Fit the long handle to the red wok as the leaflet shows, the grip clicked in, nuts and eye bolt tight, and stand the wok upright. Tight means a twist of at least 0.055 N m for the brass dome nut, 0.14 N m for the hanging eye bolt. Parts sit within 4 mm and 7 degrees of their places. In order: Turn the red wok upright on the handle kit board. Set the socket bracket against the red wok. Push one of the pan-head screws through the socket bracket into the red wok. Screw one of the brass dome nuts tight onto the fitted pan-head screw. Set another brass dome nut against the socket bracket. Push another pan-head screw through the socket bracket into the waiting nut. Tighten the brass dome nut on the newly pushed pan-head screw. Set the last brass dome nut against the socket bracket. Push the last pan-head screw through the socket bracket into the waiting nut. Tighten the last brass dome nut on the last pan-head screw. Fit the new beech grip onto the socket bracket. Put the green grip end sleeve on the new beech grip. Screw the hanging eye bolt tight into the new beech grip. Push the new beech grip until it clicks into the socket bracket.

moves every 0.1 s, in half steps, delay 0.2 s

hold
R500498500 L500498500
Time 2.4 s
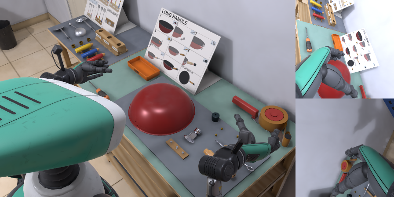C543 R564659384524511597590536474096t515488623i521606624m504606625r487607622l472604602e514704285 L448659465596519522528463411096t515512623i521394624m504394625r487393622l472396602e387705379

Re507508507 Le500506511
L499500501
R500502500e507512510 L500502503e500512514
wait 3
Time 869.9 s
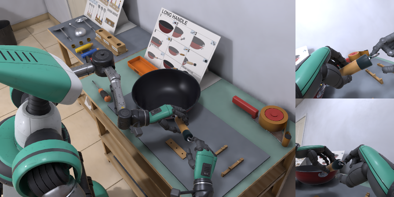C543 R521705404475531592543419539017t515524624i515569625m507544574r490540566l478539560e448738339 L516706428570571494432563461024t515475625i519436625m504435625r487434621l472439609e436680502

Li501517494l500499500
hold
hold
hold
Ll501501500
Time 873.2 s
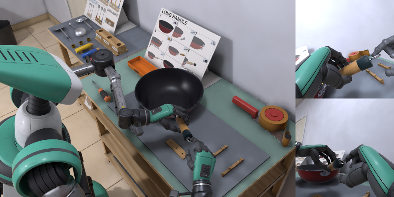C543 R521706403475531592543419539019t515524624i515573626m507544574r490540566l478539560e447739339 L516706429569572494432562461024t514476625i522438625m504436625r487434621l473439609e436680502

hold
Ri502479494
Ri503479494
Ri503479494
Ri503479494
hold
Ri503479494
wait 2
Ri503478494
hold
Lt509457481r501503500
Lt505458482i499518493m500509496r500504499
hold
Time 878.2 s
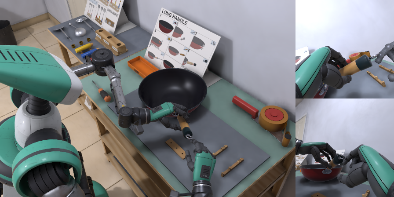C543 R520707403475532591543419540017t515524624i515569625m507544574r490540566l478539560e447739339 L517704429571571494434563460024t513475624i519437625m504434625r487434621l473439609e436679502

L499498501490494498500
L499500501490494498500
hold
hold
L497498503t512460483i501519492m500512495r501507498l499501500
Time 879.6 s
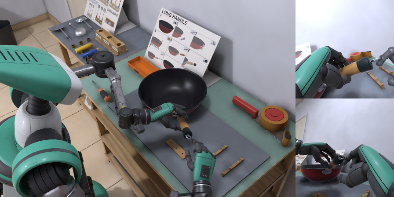C543 R520707403475532591543419540017t515524624i515569625m507544574r490540566l478539560e447739339 L517704429571570492436560453025t512475625i521438625m504434625r488432621l472438609e436681501

hold
hold
hold
Lt514459482r500506498l500501500
hold
hold
hold
hold
hold
hold
hold
Lt514459482r499506498l501502500
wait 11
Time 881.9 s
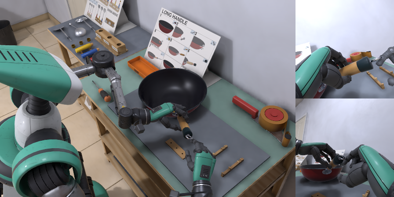C543 R520707403475532591543419540017t515524624i515569625m507544574r490540566l478539560e447739339 L517704429571570492435560453025t513475625i521437625m504434625r487432621l472438609e436681501

hold
hold
hold
Lt515459482r500505499l502501499
hold
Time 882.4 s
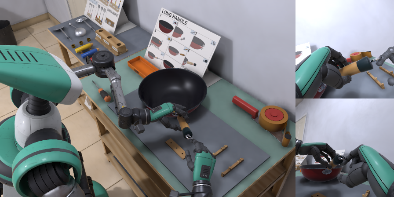C543 R520707403475532591543419540017t515524624i515569625m507544574r490540566l478539560e447739339 L517704429571570492435560453025t513475625i521437625m504434625r487432621l472438609e436681501

hold
hold
hold
hold
hold
hold
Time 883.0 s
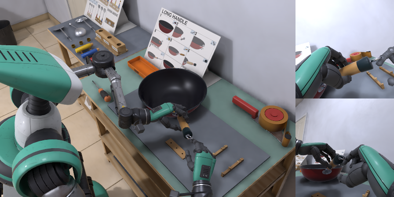C543 R520707403475532591543419540017t515524624i515569625m507544574r490540566l478539560e447739339 L517704429571570492435560453025t513475625i521437625m504434625r487432621l473438609e436681501

hold
hold
hold
hold
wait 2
Lt516459482i499519492l499500500
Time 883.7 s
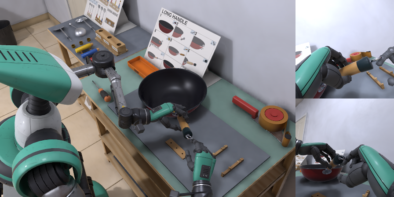C543 R520707403475532591543419540017t515524624i515569625m507544574r490540566l478539560e447739339 L517704429571570492435560453025t513475625i521437625m504434625r487432621l473438609e436681501

hold
hold
hold
hold
hold
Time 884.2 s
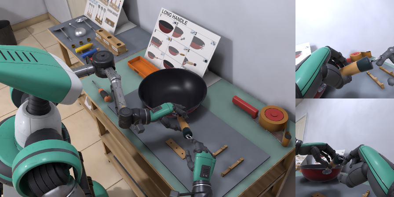C543 R520707403475532591543419540017t515524624i515569625m507544574r490540566l478539560e447739339 L517704429571570492435560453025t514475625i521437625m504434625r487432621l472438609e436681501

hold
hold
hold
hold
hold
Lt514459482l500501500
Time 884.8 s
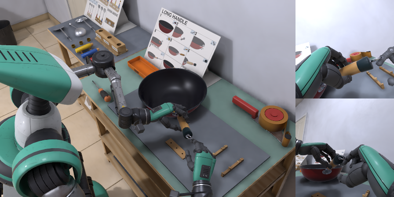C543 R520707403475532591543419540017t515524624i515569625m507544574r490540566l478539560e447739339 L517704429571570492435560453025t514475625i521437625m504434625r487432621l472438609e436681502

hold
hold
hold
hold
R507502502
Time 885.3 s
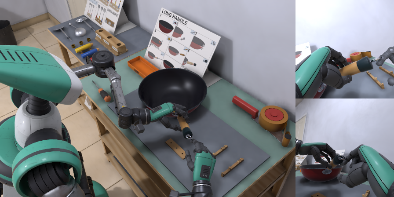C543 R520707403475532591543419540017t515524624i515569625m507544574r490540566l478539560e447739339 L517704429571570492435560453025t514475625i521437625m504434625r487432621l472438609e436681502

R514504503
R515494508 L499500499500498500500
R515480510 L497500497506502500500
R512470513 L494500497508504500500
R508472512 L494502497508504500500
R498478507 L497502497506502500500
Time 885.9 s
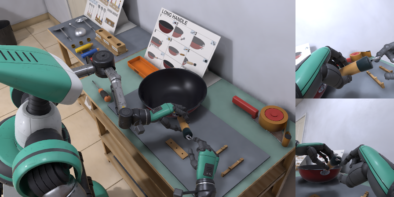C543 R524705405475531591543419540017t515524624i515569625m507544574r490540566l478539560e450737340 L517704429571570493435561456025t515475625i521437625m504434625r487432621l472439609e436681501

R490486501 L497500497t511461483i499521492m501513494r501505499
R492492500
hold
hold
hold
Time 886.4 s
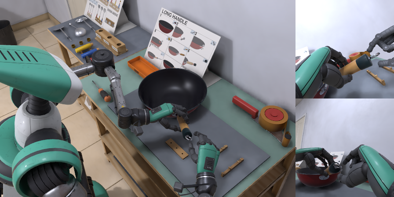C543 R524700406475532591543419540017t515524624i515569625m507544574r490540566l478539560e451736341 L516705429570571495433563461024t517474625i522436625m504434625r487433621l472439609e436680502

Lt509462484i498522491
hold
R500500497
hold
hold
hold
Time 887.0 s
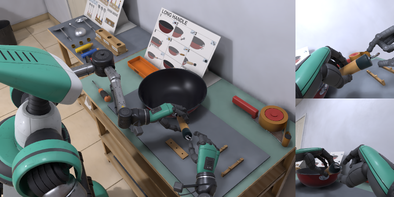C543 R524701406475532591543419540017t515524624i515569625m507544574r490540566l478539560e451736341 L516705429570571495433563461024t516474625i521436625m505434625r487433621l472439609e436680502

hold
hold
hold
Lt508462484r501506499
hold
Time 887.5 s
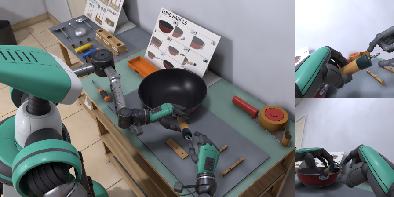C543 R524701406475532591543419540017t515524624i515569625m507544574r490540566l478539560e451736341 L516705429570571495433563461024t516474625i521436625m505434625r487433621l472439609e436680502

hold
hold
hold
hold
hold
hold
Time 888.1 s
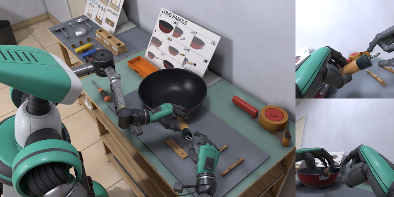C543 R524701406475532591543419540017t515524624i515569625m507544574r490540566l478539560e451736341 L516705429570571495433563461024t516474625i521436625m505434625r488433621l472439609e436680502

hold
R489498497
R478498494
R479502492 Lt507462484
R486506494
R493508496
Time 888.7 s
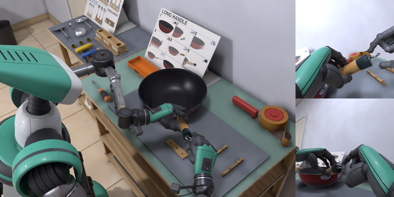C543 R521701405475532592543419540017t515524624i515569625m507544574r490540566l478539560e449738339 L516705429570571495433563461024t516474625i521436625m504434625r488433621l472439609e436680502

R496510496
R497512494
R497512494
R497508497
hold
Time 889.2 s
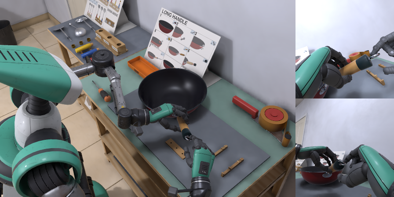C543 R519703404475531592543419540018t515524624i515570626m507544574r490540566l478539560e447738339 L516705429570571495433563461024t515474625i521436625m504434625r488433621l472439609e436680502

hold
Ri500496499
Ri500495499
hold
Ri500494499
hold
Ri500493499
hold
Ri500493499 Lt506462485i499521492r500507498
Ri500493499
Ri500492499
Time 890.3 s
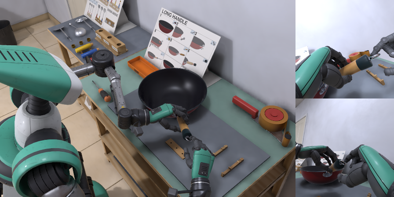C543 R519704404475531592543419540019t515524624i515571626m507544574r490540566l478539560e446739339 L516705429570571495433563461024t515474625i521436625m504434625r488433621l472439609e436680502

Ri501492499
hold
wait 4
Ri501493498
hold
Ri501493498
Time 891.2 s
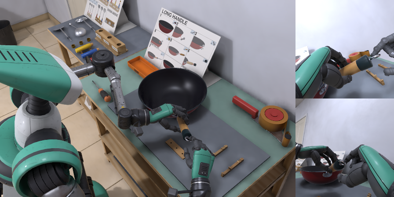C543 R519704404475531592543419539018t515524624i515570626m507544574r490540566l478539560e446739339 L516705428570571494433563461025t515475625i521437625m504434625r487434621l472439609e436680502

hold
hold
Ri500493499
hold
hold
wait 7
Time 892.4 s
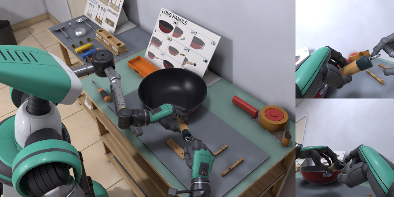C543 R519704404475531592543419540018t515524624i515569625m507544574r490540566l478539560e446739339 L516705428570571494433563461025t515475625i521437625m504435625r487434621l472439609e436680502

hold
hold
hold
hold
hold
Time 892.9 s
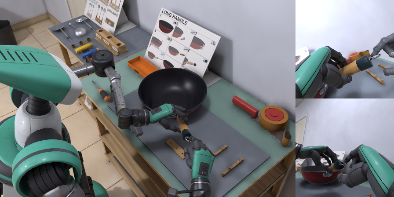C543 R519704404475531592543419540018t515524624i515569625m507544574r490540566l478539560e446739339 L516705428570571494433563461025t515475625i521437625m504435625r487434621l472439609e436680502

hold
hold
hold
hold
Lt506461484
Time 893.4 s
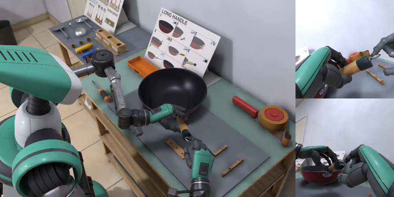C543 R519704404475531592543419540018t515524624i515569625m507544574r490540566l478539560e446739339 L516705428570571494433563461025t515475625i521437625m504435625r487434621l472439609e436680502

hold
hold
R499506499i500494499
R497510497 L500494503
R499512496
R497512497i501492498 L500490503
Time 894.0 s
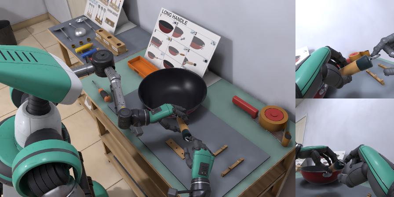C543 R519704403475531592543419539018t515524624i515570626m507544574r490540566l478539560e446739339 L516705428570571494433563461025t514475625i521437625m504435625r487434621l472439609e436680502

R499512499i501490498
R499512499 L498488504
Ri501487498
Ri501486497
Ri501484497
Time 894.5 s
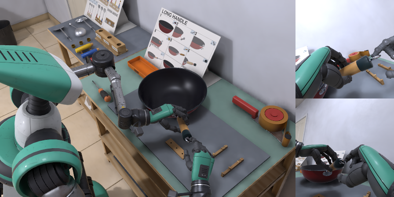C543 R519706403475531592543419539020t515524624i515574626m507544574r490540566l478539560e446739339 L516705428570572494432563461025t514476625i521438625m504435625r487434621l472439609e436680502

Ri501483497
Lt506459483i500518492m500510495
Ri501482496
hold
Ri501482496 Li498517493m500510496
Ri502482496
Ri502481496
hold
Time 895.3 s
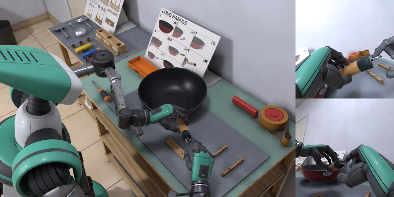C543 R519706403475531592543419539019t515524624i514572626m507544574r490540566l478539560e446739339 L516705428570572494432562461025t514477625i522439625m504436624r487435621l472439609e436680501

Ri502481495
hold
hold
Ri503482495 L498484504
Ri503482495
hold
Ri502482495
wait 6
Ri501481495
hold
hold
hold
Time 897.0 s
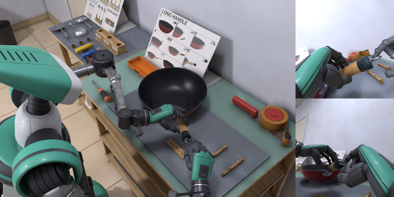C543 R519706403475531592543419539018t515524624i515569625m507544574r490540566l478539560e446739339 L516706428569572494432562461025t514477625i522439625m504436625r487435621l472439609e436681501

hold
hold
hold
hold
Ri502482496
hold
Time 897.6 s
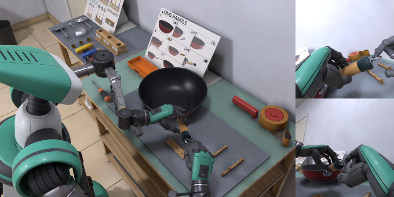C543 R519705403475531592543419539017t515524624i514569625m507544574r490540566l478539560e446739339 L516706428569572494432562461025t514477625i522439625m504436625r487435621l472439609e436681501

hold
Ri502483495
hold
Ri503483495
hold
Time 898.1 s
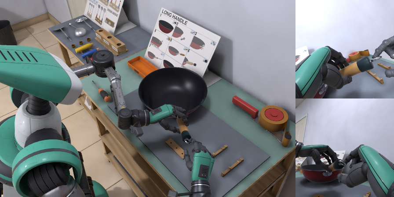C543 R519705403475531592543419539017t515524624i514569626m507544574r490540566l478539560e446739339 L516706428569572494432562461025t514477625i522439625m504436625r487435621l472439609e436681501

hold
Ri502484495 Lt508458482m500509496r501505498
hold
Ri501484495
hold
hold
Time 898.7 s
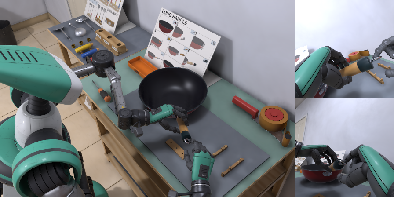C543 R519706403475531592543419539017t515524624i516568625m507544574r490540566l478539560e446739339 L516706428569572494432562461025t514477625i522439625m504436625r488436621l472439609e436681501

hold
Ri502485496
R497508497
R497512497
R496514498 L501482504
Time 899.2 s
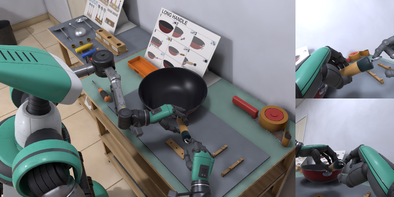C543 R519706403475531592543419539017t515524624i515569625m507544574r490540566l478539560e446739339 L516706428569572494432563461025t514477625i522439625m504436624r488436620l472439609e436681501

R496514498
R497514500 L500480506i499515494m500507497r500503499
R496510501 Lt504465484i499512495m501507498r500500501
R496510501 L501486501t503469485i499506498r500500501l500501500e500488500
Ri501490497
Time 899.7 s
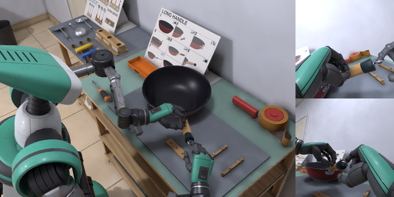C543 R519708403475531592543419539016t515524624i515565624m507544574r490540566l478539560e445740339 L516704429570571494433563460000t518462622i521452620m504444621r488439619l472439609e436680502

Ri500492498 Lr500502500
Ri500493498
Ri500494499 Lr500502500l500501500
Ri500495499
Ri500496500 Lr500502500
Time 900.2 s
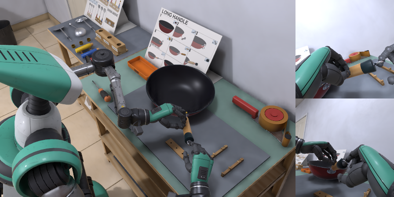C543 R519708403475532591543419540015t515524624i515564624m507544574r490540566l478539560e445740339 L516704428570571494433562460000t517461622i520452620m505447621r488441620l472440609e436679502

Ri500496500
Ri500497500 Lr500502500
Ri500498500
Lr500502500
Ri500499500
Ri500500501 Lr500502500
Ri500500501
Ri500500501 Lr500502500
R499502501
R499500501i499500501 Lr500502500
R497498503i499501501 Lr499500500
